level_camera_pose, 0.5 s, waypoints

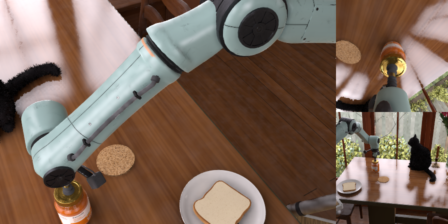R -205 686 423, 0 100 0, -27 0 -96, 0. Camera 793, 1 72 69, 100 -1 0
R449672356500600500473500404000

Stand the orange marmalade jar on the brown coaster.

R452663363
